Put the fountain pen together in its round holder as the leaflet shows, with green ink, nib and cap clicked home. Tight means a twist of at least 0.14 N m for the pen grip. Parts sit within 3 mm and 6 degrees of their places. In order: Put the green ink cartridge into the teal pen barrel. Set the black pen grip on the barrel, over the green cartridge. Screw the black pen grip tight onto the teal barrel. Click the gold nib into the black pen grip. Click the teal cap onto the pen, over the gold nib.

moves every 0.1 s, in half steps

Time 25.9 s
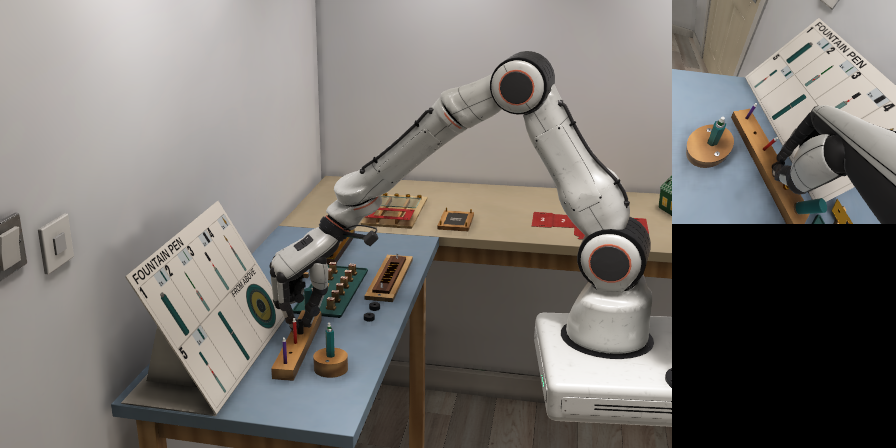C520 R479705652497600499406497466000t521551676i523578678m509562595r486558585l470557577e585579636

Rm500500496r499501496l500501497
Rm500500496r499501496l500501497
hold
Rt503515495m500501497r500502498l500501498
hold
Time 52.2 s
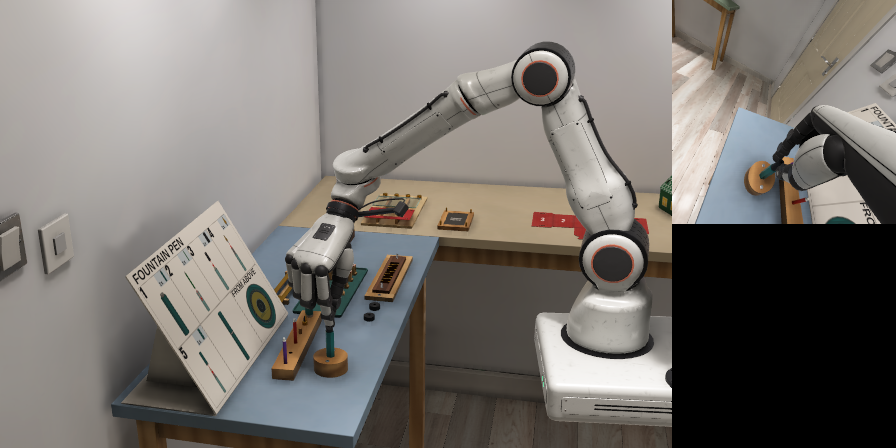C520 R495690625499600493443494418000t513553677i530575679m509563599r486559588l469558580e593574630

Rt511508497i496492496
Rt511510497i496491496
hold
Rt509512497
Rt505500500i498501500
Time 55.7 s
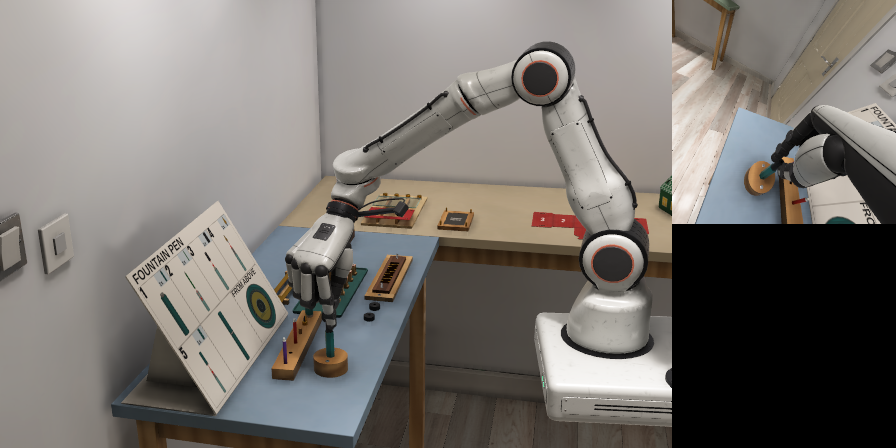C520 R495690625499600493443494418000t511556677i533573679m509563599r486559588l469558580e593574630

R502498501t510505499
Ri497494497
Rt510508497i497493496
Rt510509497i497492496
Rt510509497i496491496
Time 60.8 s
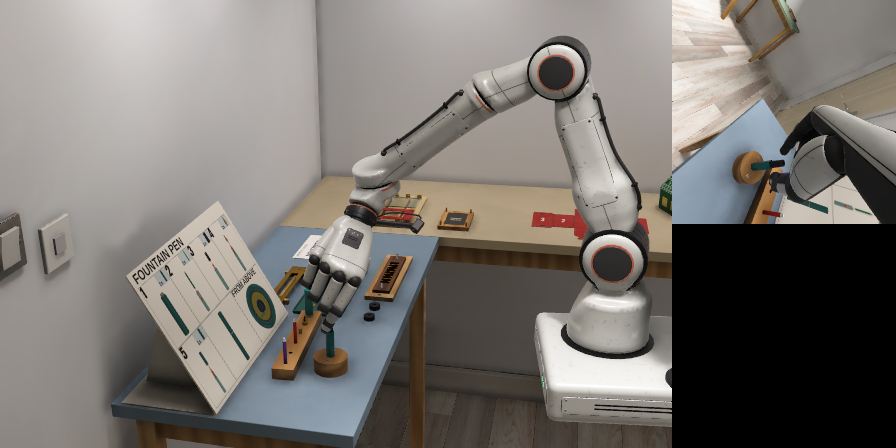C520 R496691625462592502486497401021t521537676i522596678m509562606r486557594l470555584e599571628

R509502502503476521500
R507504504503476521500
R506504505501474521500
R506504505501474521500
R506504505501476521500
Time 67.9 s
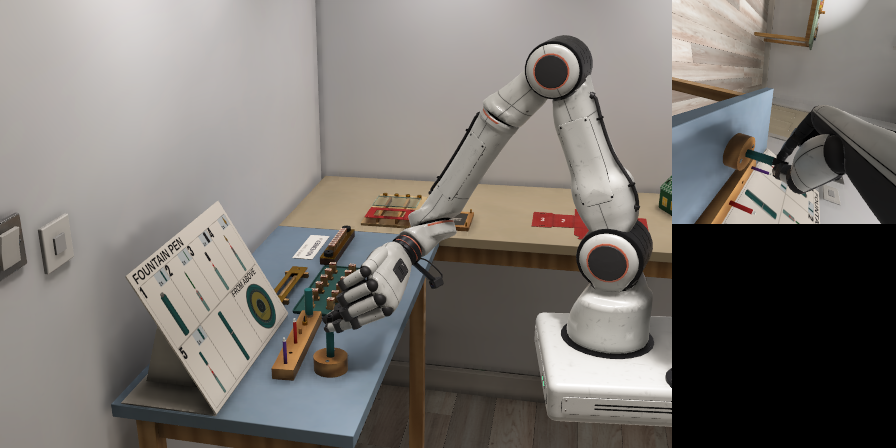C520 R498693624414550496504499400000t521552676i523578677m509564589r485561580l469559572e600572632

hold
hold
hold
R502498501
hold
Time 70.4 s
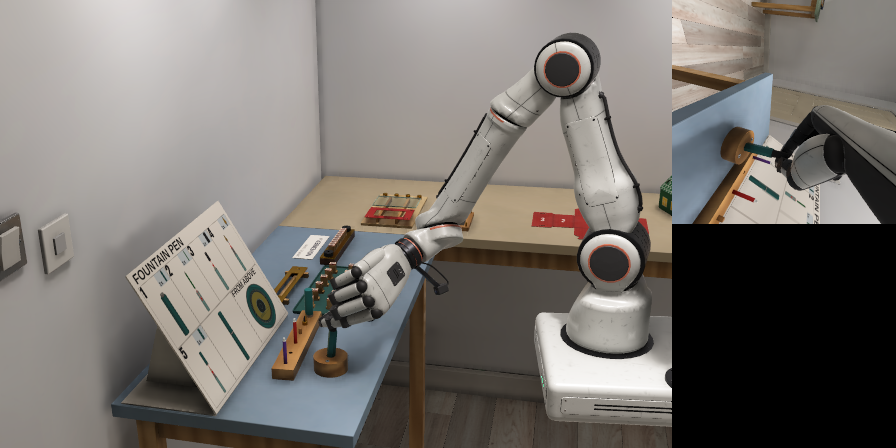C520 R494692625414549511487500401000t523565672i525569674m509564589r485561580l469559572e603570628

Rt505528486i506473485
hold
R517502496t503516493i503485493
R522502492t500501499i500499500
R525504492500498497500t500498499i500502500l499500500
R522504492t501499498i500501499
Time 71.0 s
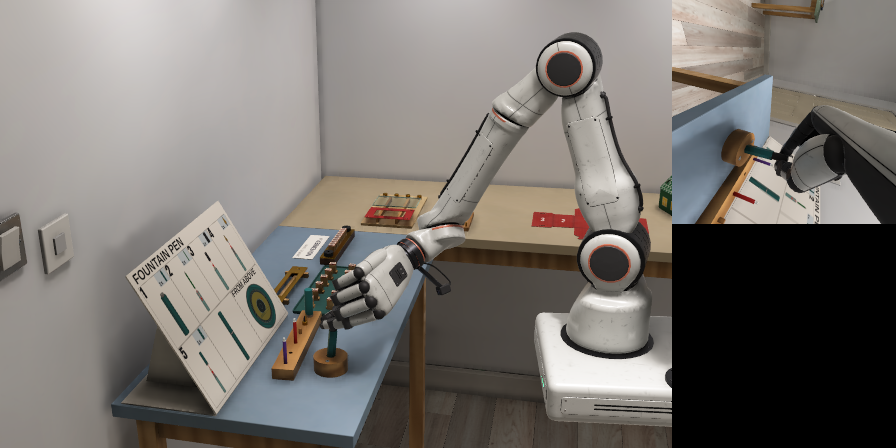C520 R496692625414550511488500401000t521559673i524575676m509564589r485561580l468559572e604570628

Rt502499498i501501499r501500500
Rt502501498i500500499
R511500496t502493501i499508501m500500503r500499502l502498503
Rt501482503i497519502m500498509r499499505l501499505
Rt502479503i497522502m500499506r500498505l501499505
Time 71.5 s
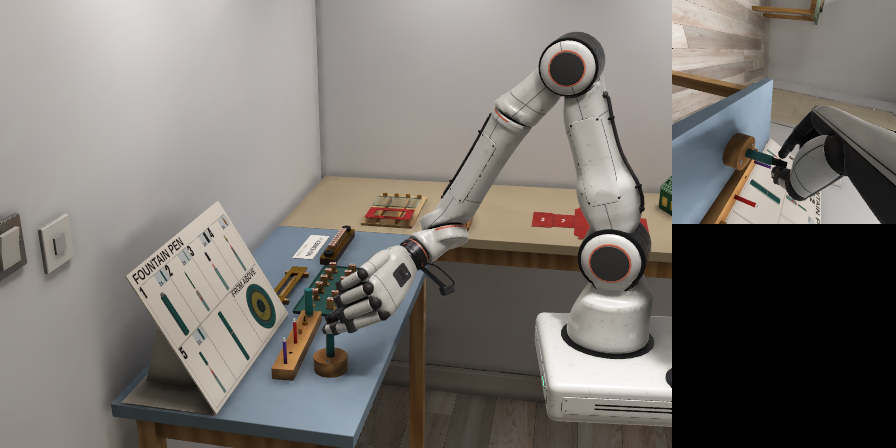C520 R498693624414550510488500401013t522543675i522592677m510563596r486560584l468558576e605570628

Rt500486502i498513501m499499509r500498509l502497505
Rt499496501i500503501m499499507l502497505
Rt499501501m500498506r500499506l501498504
Rt499502500m500500503
Rm500501502r500500502l500500502
Rt500501500
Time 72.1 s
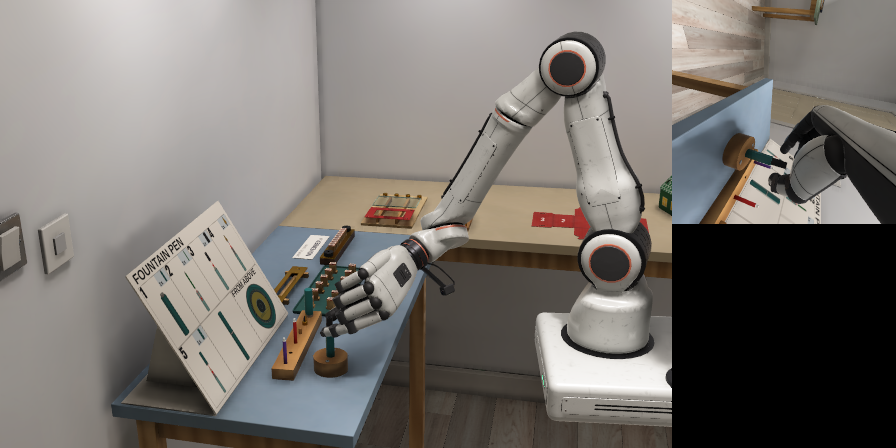C520 R498693624414550510488500401024t521536676i522600679m509562605r486557593l470554583e605570628

R500498500l501501502
hold
R502498501
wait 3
R500482500
R500466503500502500500
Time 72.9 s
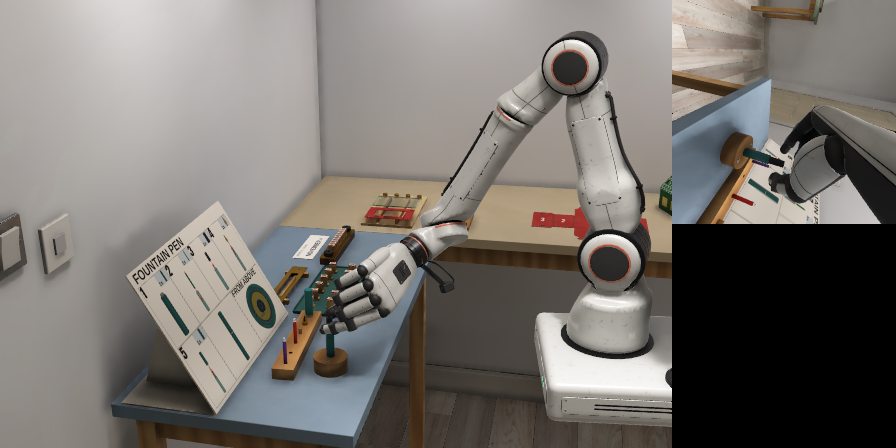C520 R497690624414550510488500401023t521536677i522600679m509562605r486558594l470555585e606569627

R498464509498506496500
R493472515494514492500
R487474523490520487500
R485476531488526483500
R484478536488528480500
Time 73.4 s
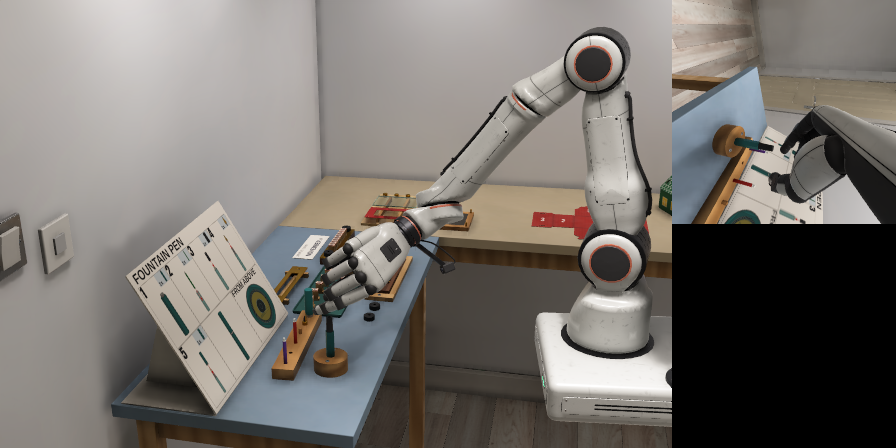C520 R495684631423561520471495405023t521536677i522600679m509562605r486558594l470555585e614567623

R481480536488528480500
R480480540488528480500
R480482543487528481500
R479486545487530481500
R476492548487530481500
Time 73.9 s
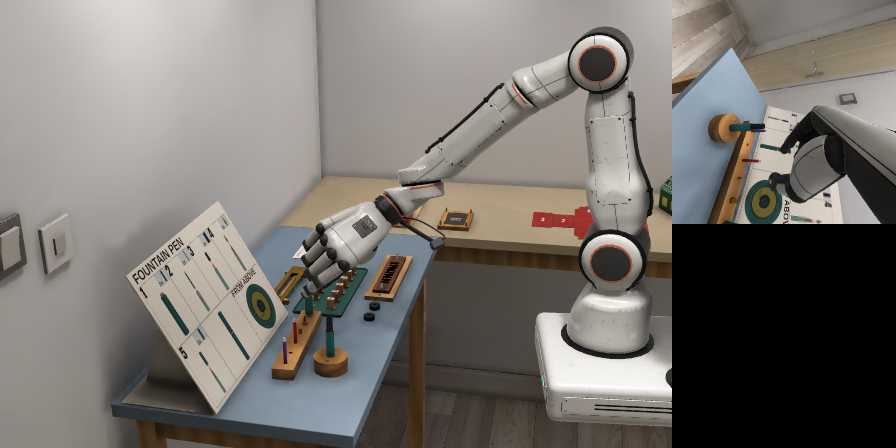C520 R490681643444577530445492417023t521536677i522600679m509562605r486558594l470555585e615567622

R475492552490530481500
R475494552490528481500
R476496548487528481500
R479504545488528483500
R479522545491524485500
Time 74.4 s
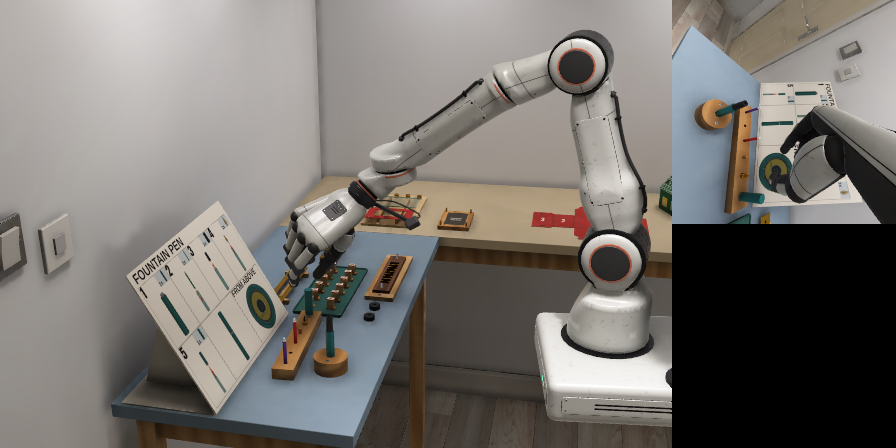C520 R484682656467589532425496435023t521536677i522600679m509562605r486558594l470555585e608569626

R483540540495516491500
R490542528497508495500
R496532515498504499500
R499514507
hold
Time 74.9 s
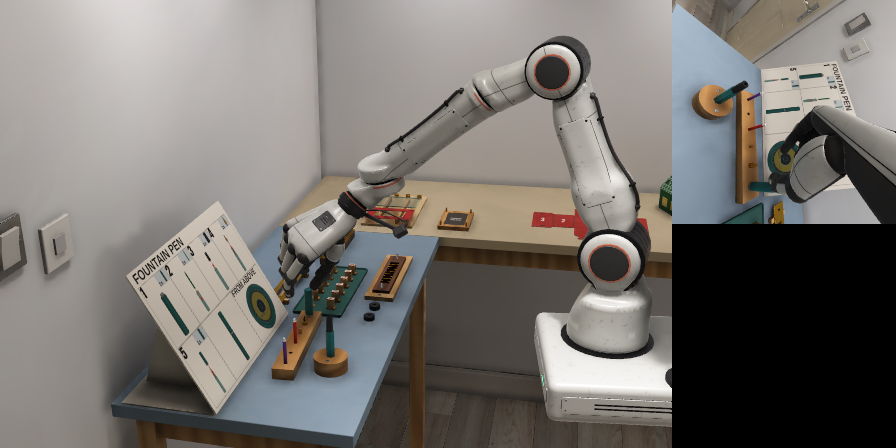C520 R482690662472591532421497439023t521536677i522600679m509562605r486558594l470555585e599572630

R503498500
hold
R501500498
R504510498
R505526497
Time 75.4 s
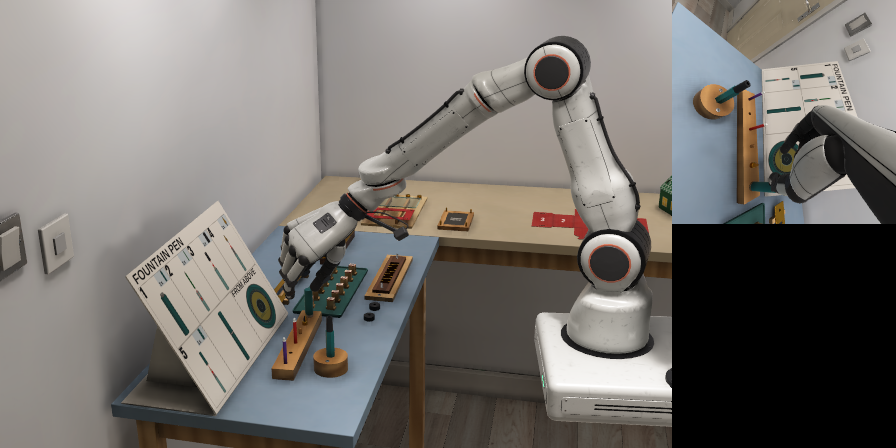C520 R482692662472591532421497439023t521536677i522600679m509562605r486558594l470555585e599572630

R504544498
R503554500
R503556500
R502548501
R502534501
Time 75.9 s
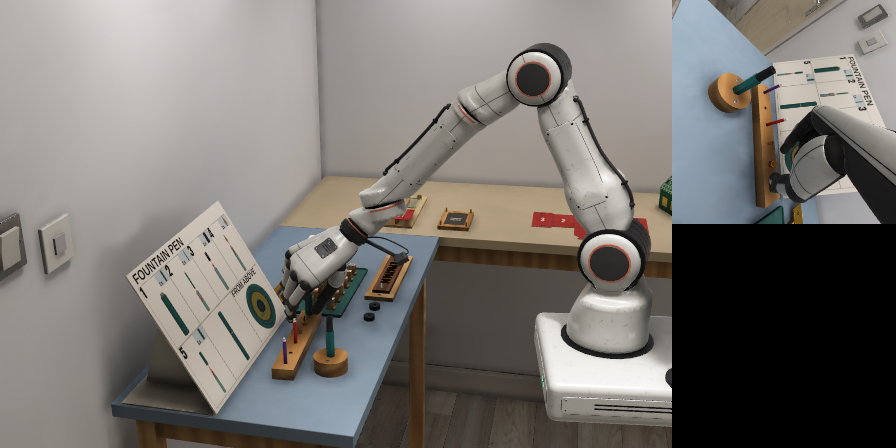C520 R482706662472591532421497439023t521536677i522600679m509562605r486558594l470555585e592575634

R502522501
R503510500
hold
R501500498500500500500
hold
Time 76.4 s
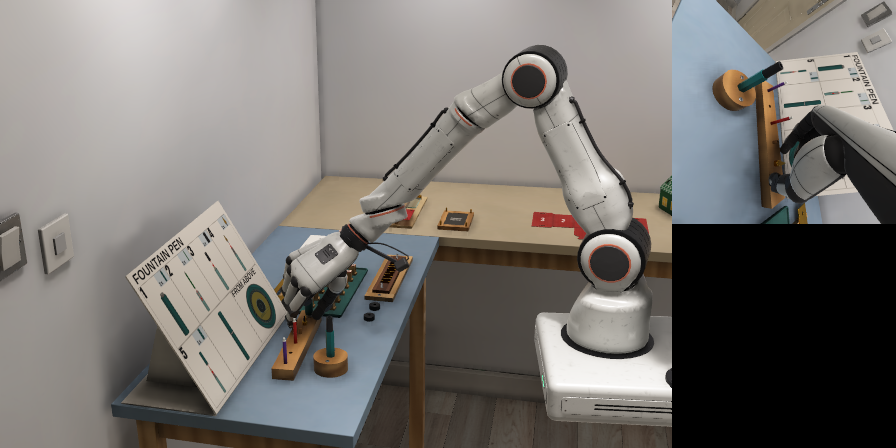C520 R483708662472591532421497439024t521536677i522600679m509562605r486558594l470555585e590576634

Rt500501500
Rt500503500i499497500
R500498500t500505500i499495500
Ri500494500
Rt500506500i500494500
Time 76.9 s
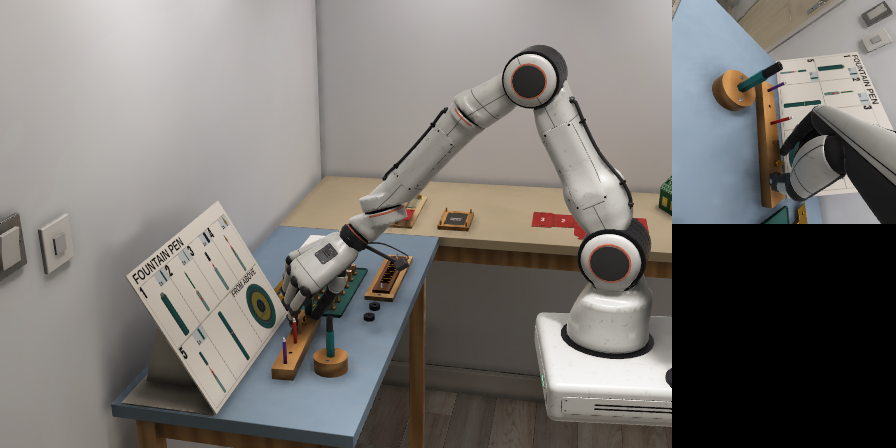C520 R483708662473591532420498439019t521537677i521594679m509562605r486558594l470555585e590576634

R500498500t501506500i501494500
R500498500497500503500t501507499i501494500
R500498500495500506500t501508499i501494500
R502500501494500508500t500508499i500494500
R502502501494500508500i500494500
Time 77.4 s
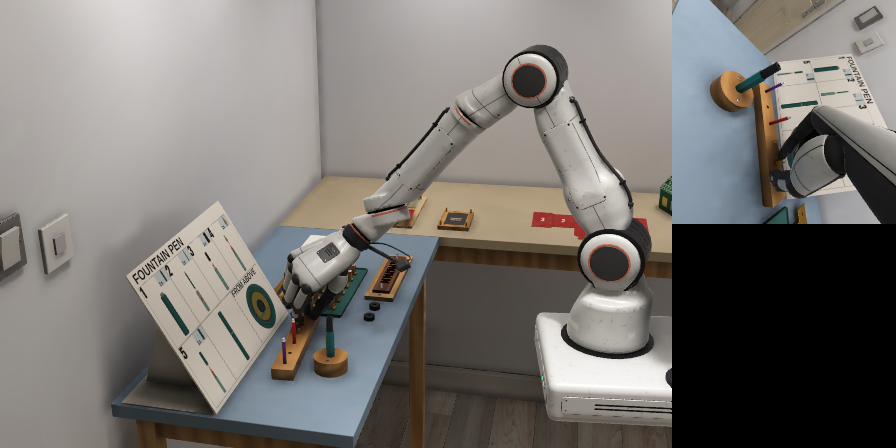C520 R482707662469590530420493440010t521542677i522585679m509562605r486558594l470555585e591576635

R502502501494500508500t501507499i501494500
R502502501495500509500t501507499i501494500
Rt501508499i501494500
Rt501509499i500498499
Rt501508499
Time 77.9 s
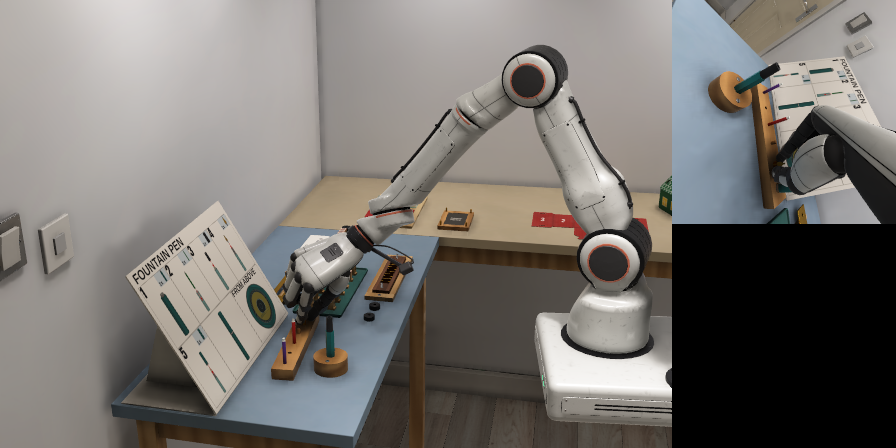C520 R482707662466590528421488440000t520550676i523577679m509562605r486558594l470555585e591576636

Rt501505500
Rt501500500i500498499
R503502503t501505498i501489497m500500499r500500499l500500499
Rm500500496r500500497l500501497
Rt501507498m500500495r500500496l500500496
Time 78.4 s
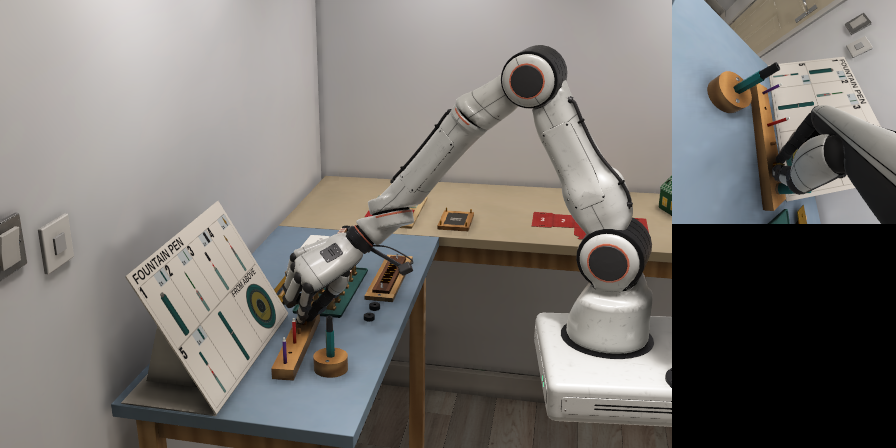C520 R482707661465590527421488440000t521551676i523575679m509562602r486558591l470556583e590577636

Rm500500496r500500496l500501497
hold
hold
Rt501506499m500500498r500501498l501500499
hold
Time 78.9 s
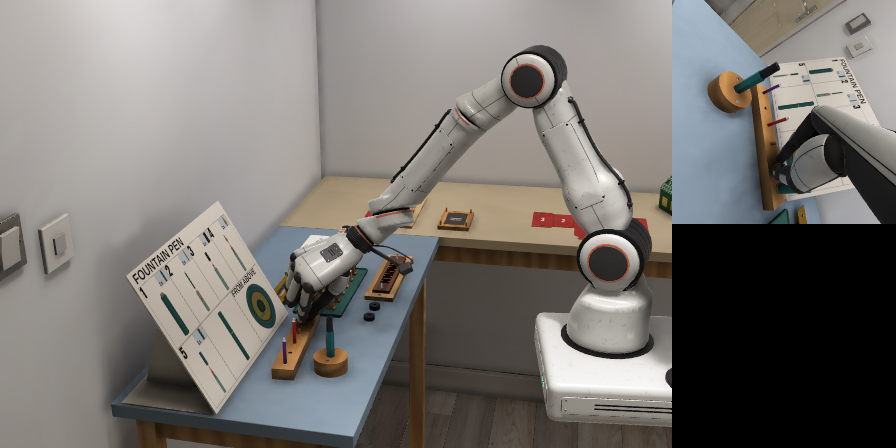C520 R482707662465590527421488440000t521551676i523575679m509562599r486558588l470557580e590577636

R501500498502500494500t501503499i501495498m500500499r500500499
R498500496510500485500t500500499i500499500m500500501r500499501l500500501
R497498497511500486500t500499500i500501500
R500498497506500492500t500498500i500501500m500500501
Rt501498500i500502500
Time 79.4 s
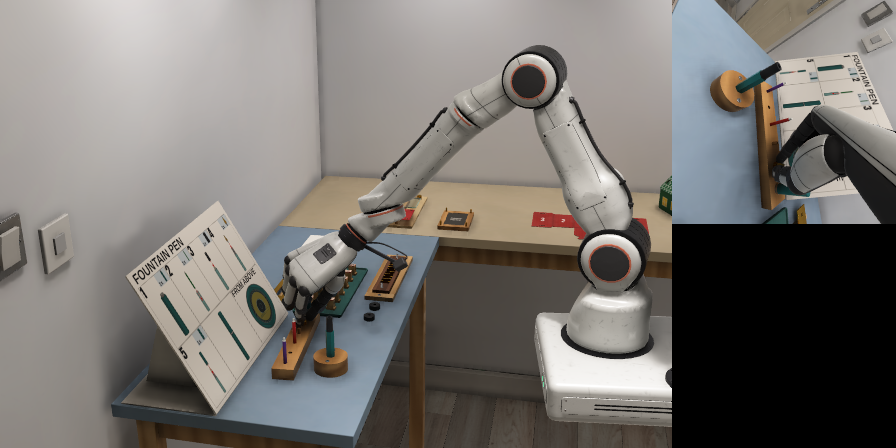C520 R482708661473591532420498440000t520549676i523577679m509562599r486557588l469556580e590576634

Rt501497500i500502500
Rt500492500i498512499m500500503r500500502l500500502
Rt500487500i498517498r500500503
Rt500485500i498517499m500500503r500500503l500500502
Rt500492500i499510500m500500503r500500503l501500502
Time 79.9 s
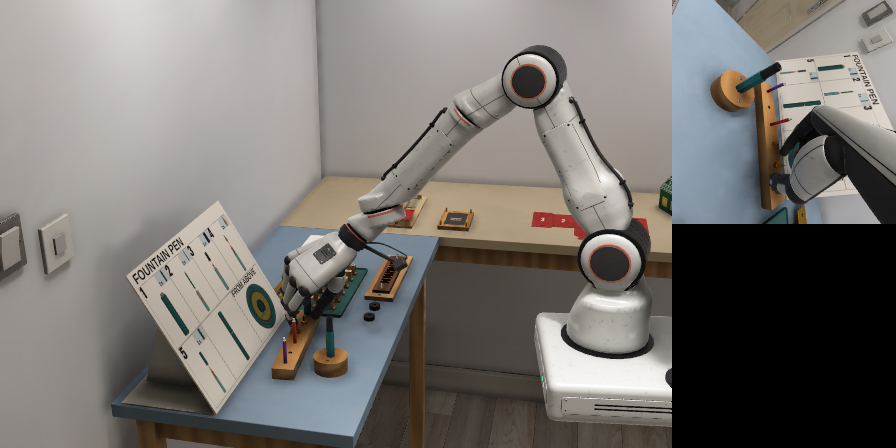C520 R482708661473591532420498439024t521534676i521596678m509562603r486557592l469556583e590576634

Rt500498500
Rt500502500i500500501l501499501
Rt500503500l500499501
Ri500499500
Rm500500501
R502498504
R502500507
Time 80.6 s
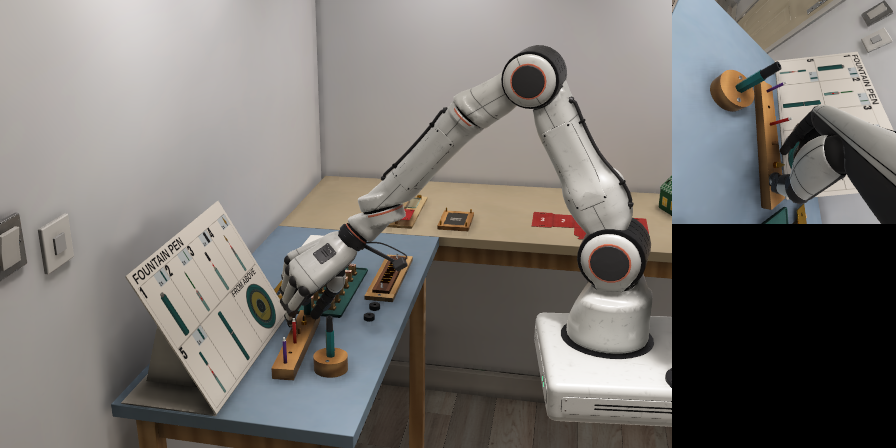C520 R482708662473591532420498439022t521536676i521597678m509562605r486557593l470555585e590576634

R501500506
R500500503
R502498501
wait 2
Rt500504501i500494500
hold
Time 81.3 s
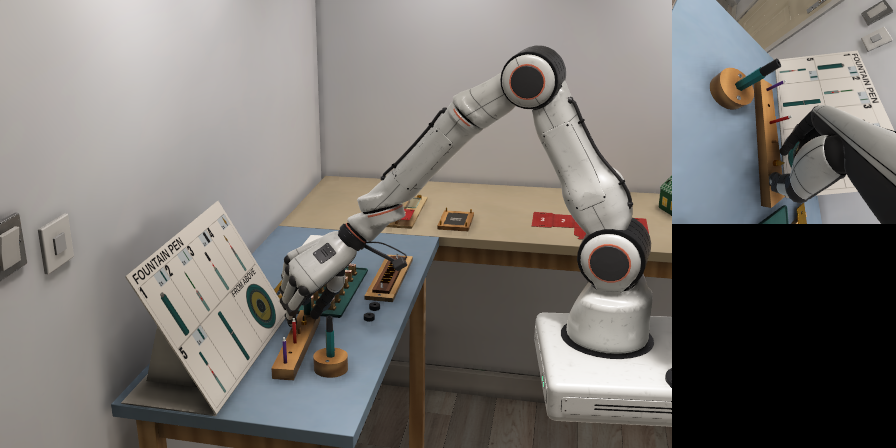C520 R482708662473591532420498440020t521537677i521594678m509562605r486557593l470555585e590577635

Rt500505500i500494500
Rt500507500i500494500
Rt500508499i500494500
Rt501508499i501493500
Rt501509499i501493500
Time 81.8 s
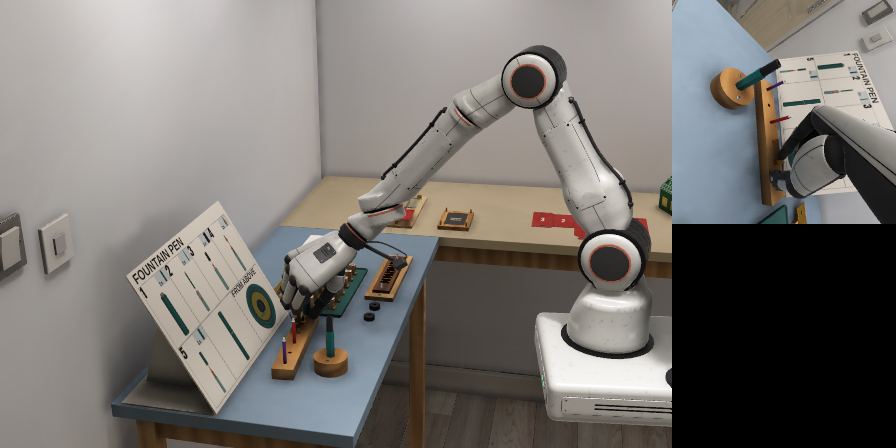C520 R482708662473591533420498440010t521541677i522584679m509562606r486557593l470555585e590576635

Ri501493500
Rt501506500i501493500
Rt500505500i500499499
Rt500505500
R503500503t500506500
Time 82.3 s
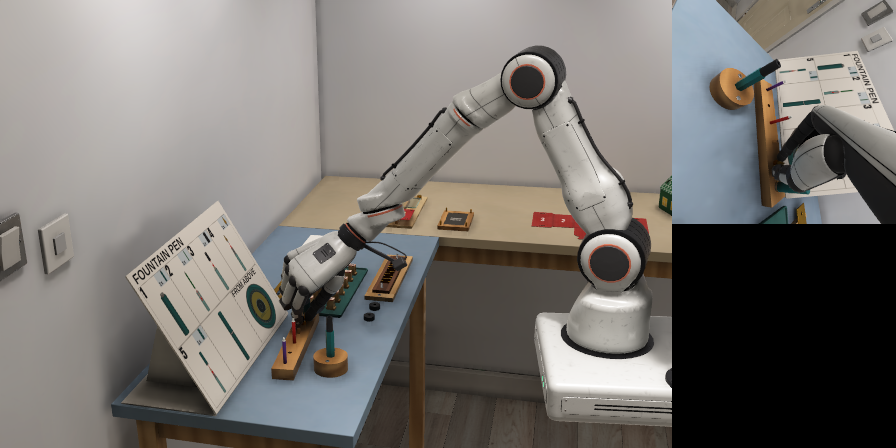C520 R482708662473591532420498439000t521552677i523581678m509562606r486557593l470555585e590576635

Rt500506500
Rt500502500
Rt501506498i501492498m500499498r499500499l501500499
Rt502511495i503486495m500499495r499500496l501501496
Rt502510496i502488496r500500496
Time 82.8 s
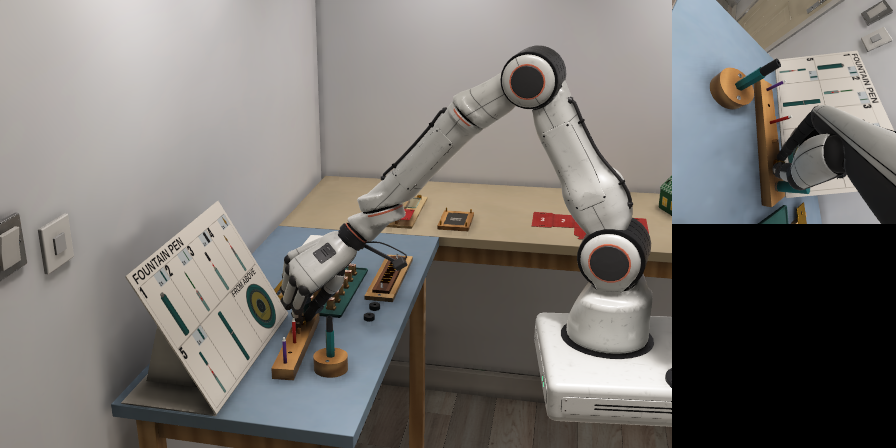C520 R482708662473591532420498439000t521555676i523579678m509562602r486557590l470556582e590576635

Rt501506498i501493498m500500495r500500496l501501496
Rm500500495r500500496l501501496
Rr500501496
R503500500499500502500m500500496r500501496l500501497
R503500500496500505500m500500496r500501496l500501497
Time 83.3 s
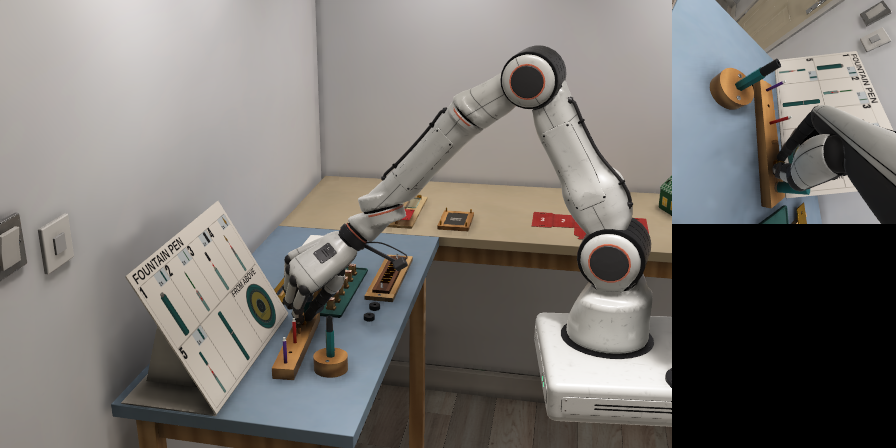C520 R482708662472591532420496439000t521554676i523579678m509562595r486558584l470558576e590576635

R503498503495500506500t501507498m500500496r500501496l500501497
R503498503495500506500t501509497i501491497m500500496l500501497
R502500501495500506500t501507498i501493498m500501497r499502498
R503500500496500507500i501494498m500501497r499502498
R504500501498500506500t502506498m500502498
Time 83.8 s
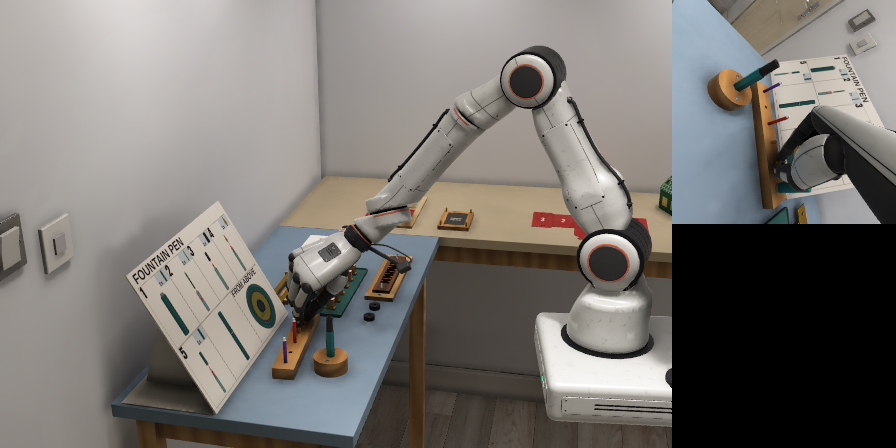C520 R482708662467590528421489440000t520555676i523579678m509563590r486560580l469559573e590577636

R502500501497500503500t502508498i501492497r500502499
R502500501t503506499i501494498l500500499
Rt503507498i501493498
Rt503508497i501492497
Rt503510497i501489496
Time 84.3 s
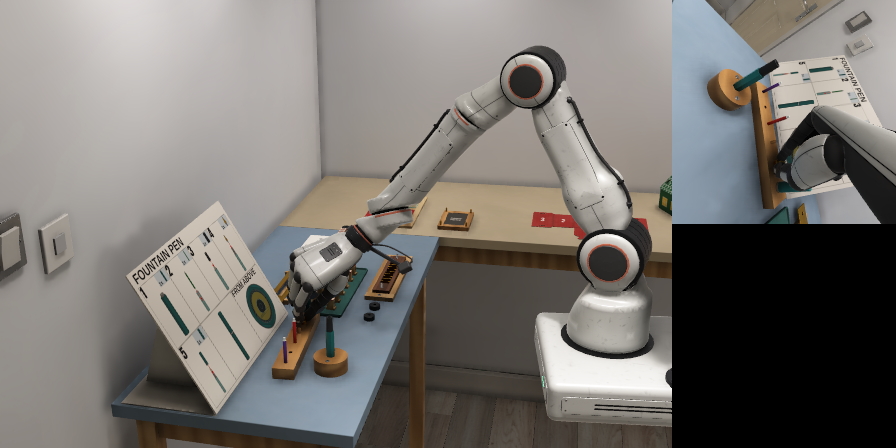C520 R482708663466590527421488440000t520555676i523579678m510564589r486561579l469559572e590577637

Rt503511497i502488496
Rt504513496i502487495
Rt504515495i502486495
hold
hold
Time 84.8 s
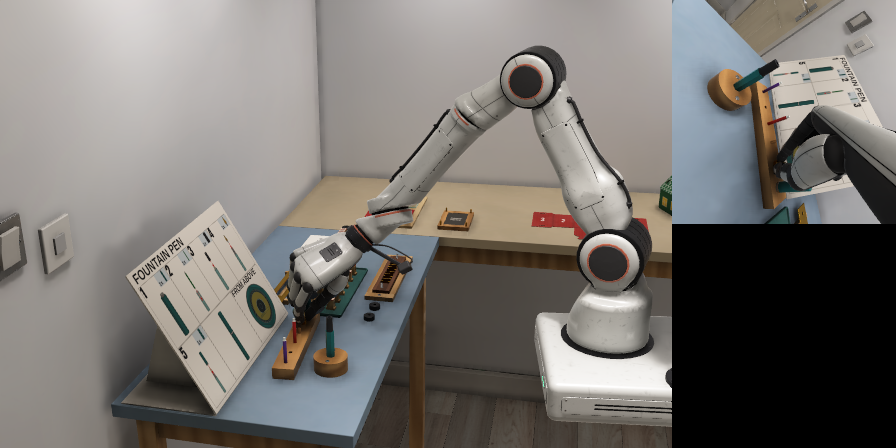C520 R482708663466590527421488440000t520556676i523578677m510564589r486561579l469559572e590577637

R501486498t504513496i502488496
R501474498t505512496i502489496
R505460491500498500500t504510497i501492497
R509452479500496500500t503505499i500496499
R514436467500494500500t503504499i500498499m500499501r500499501l501500501
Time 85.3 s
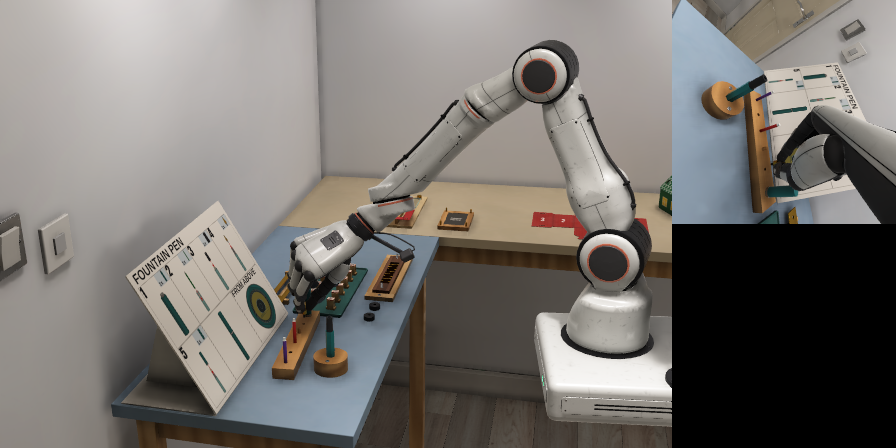C520 R483699659465590527422488438000t522555676i523578678m510564589r486561579l469559572e595574634

R518420456500492500500t503504499m500499503r500499502l501499502
R524418442500490500500i500497499r500499503l501499503
R530424429500488500500t501504499i501495499
R536446416498486499500t501505498i501494498r499500500l501501500
R538468407498484499500t501506498i501493498m500500499r499501498l500501498
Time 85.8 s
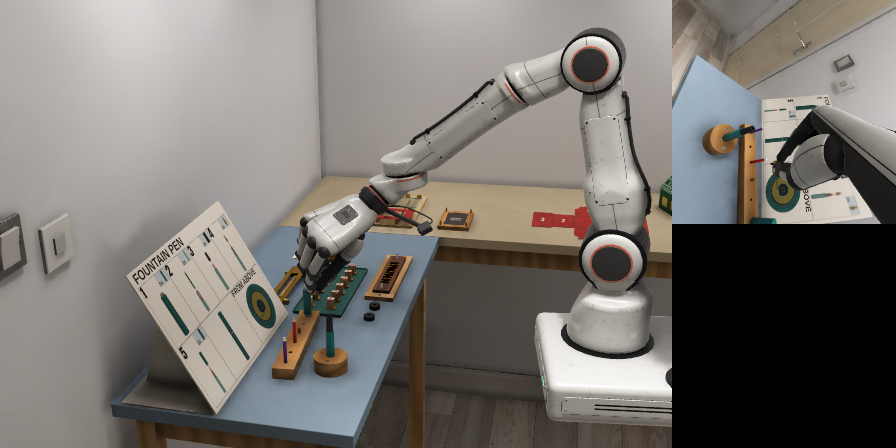C520 R490681641462590523429488431000t522555676i523578677m510563592r485560582l469559574e613568623

R537488408498486499500t501507498m500500498r500501497
R532498420498488499500t501508498i501492498
R523502441498492499500m500501498
R515502463498494499500t501509497
R508500484t500508498i501493498
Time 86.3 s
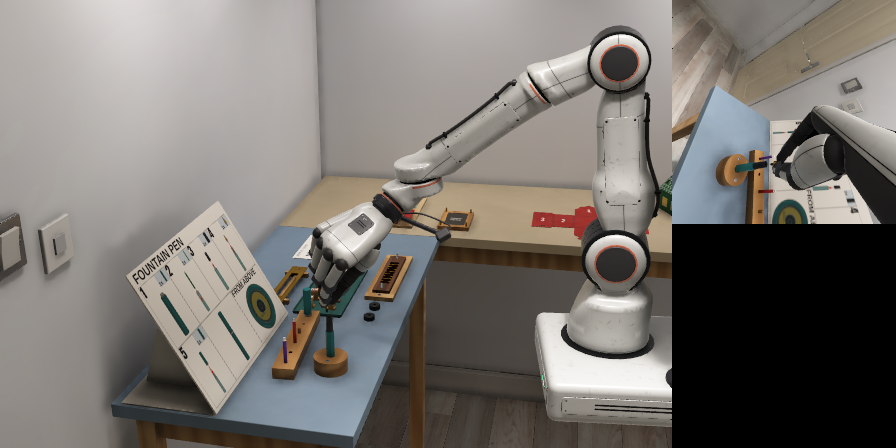C520 R496680625461590520435489425000t522556676i523578678m510564589r486561580l469559573e622566619

Rt500505499i500496499
Rt500503499i500497499m499499503r500499501l501500501
Rm499499504r500499503l501499502
Rm500499504r500499503l501499503
Rt501504499
R502502501
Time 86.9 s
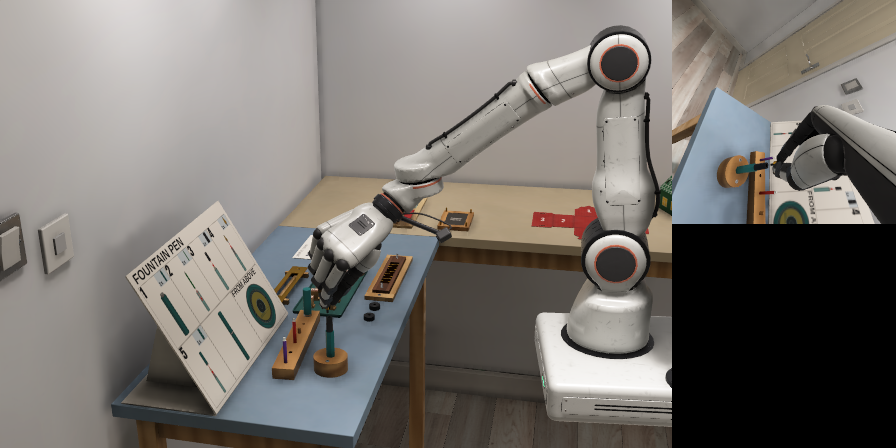C520 R497680625461590520435488425000t522555676i523578678m509563594r486560583l469558575e622566619

R503508500
R504510501
hold
R502500501m500500501r500499501l501500501
hold
hold
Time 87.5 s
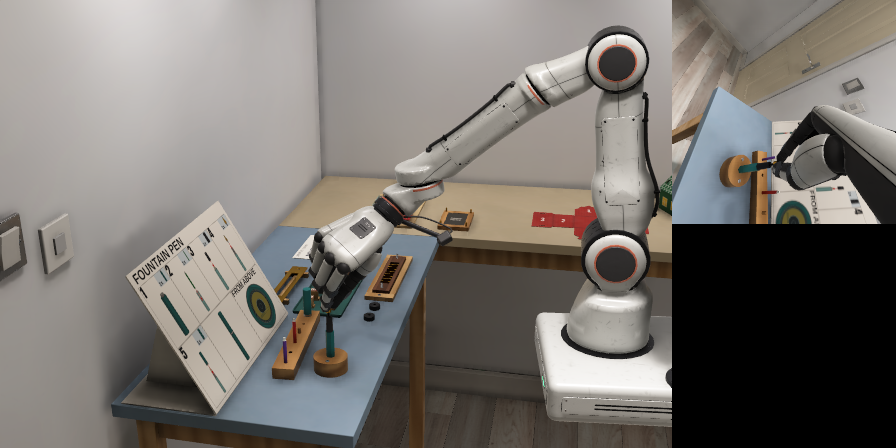C520 R497682625461590520435488425000t522555676i523578678m509563595r486559584l470558577e621566619

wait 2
R500502500
R502506501
R502508501
R502510501t500504499i501495498
R500498500t501505499i501494498m500500499r499501499l500500499
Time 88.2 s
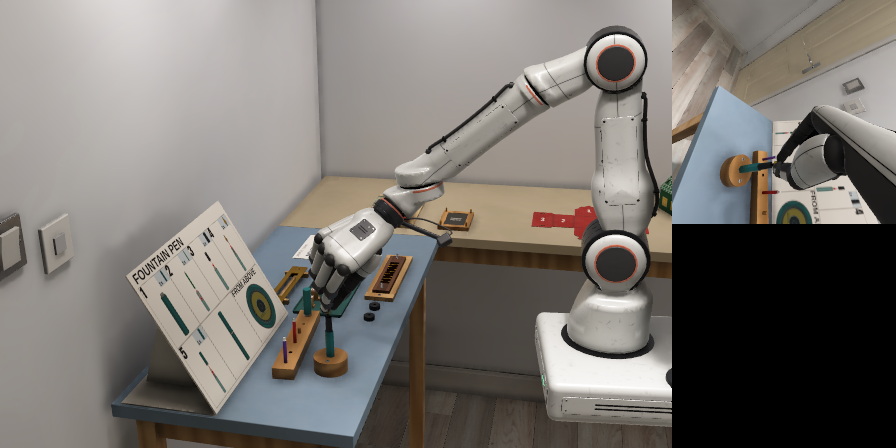C520 R497683625461590520435488425000t521556676i523578678m509563595r486559584l470558577e620567619

Rr499501498
Rm500500498l500500499
R502500501l501500499
hold
hold
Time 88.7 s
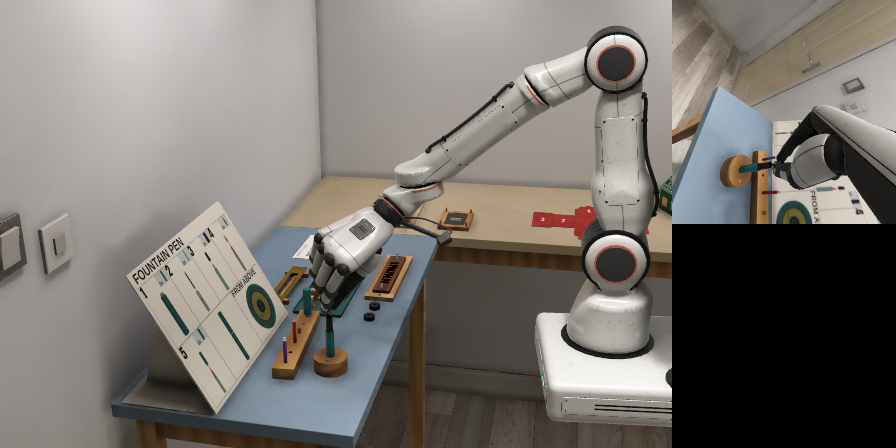C520 R497683625461590520435488425000t521555677i523578678m509563593r485560583l469558575e621567619

Rt501504499i501497499
R503498500m500500501r500500501l501500501
R506496499
R506496499m500499502
hold
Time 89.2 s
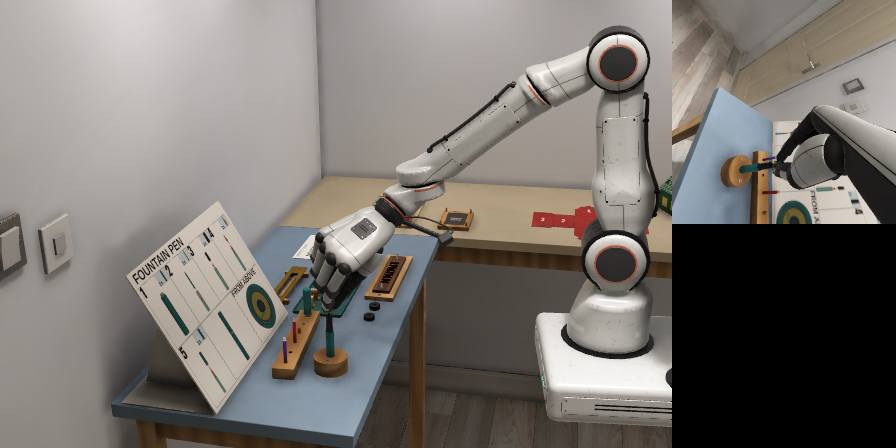C520 R498682625461590520435488425000t522556677i524578678m509563594r486560584l469558576e621566619

R502498501
hold
hold
R500498500501500496500
R498496499504500493500
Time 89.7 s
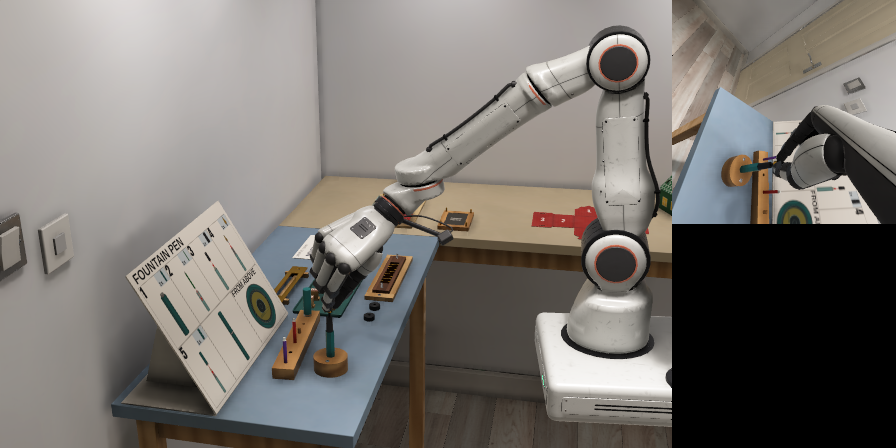C520 R498682625463591520435490425000t522556677i524578678m510562595r486560584l469558576e621566619

hold
R500498500
hold
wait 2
R502502501
R502506501
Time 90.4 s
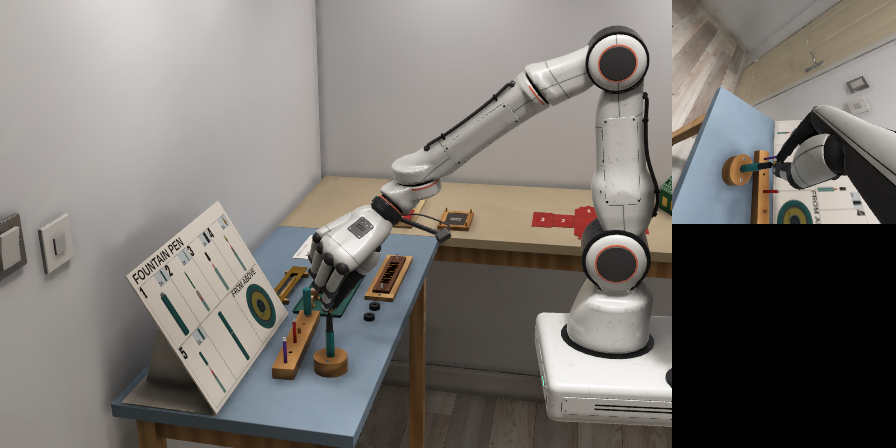C520 R497682625464591521435492425000t522556677i524578678m510562595r486560584l469558576e621566619

R502510501
R502508501
R502508501
R503508500
R503508500
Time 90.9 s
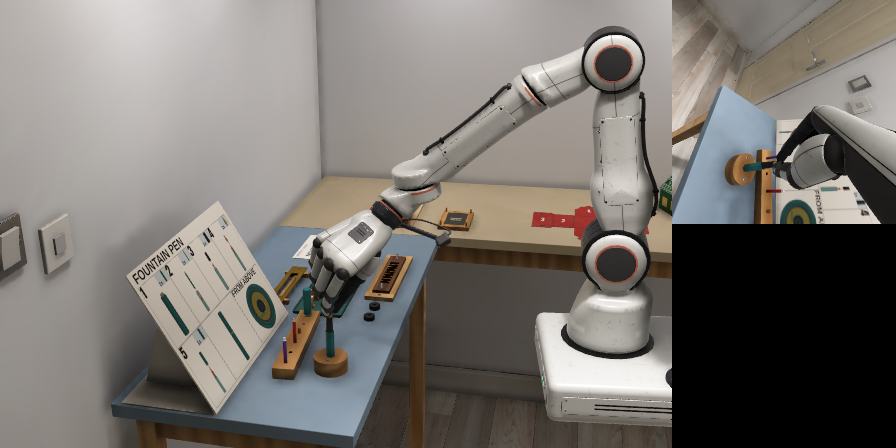C520 R497685625464591521435492425000t522556677i524578678m510562595r486560584l469558576e619567619

R502506501
R502506501i500495499r500500501
R500498500t501504498i500494498m500501499r500500499
Rm500501498l500500499
Rt502505499
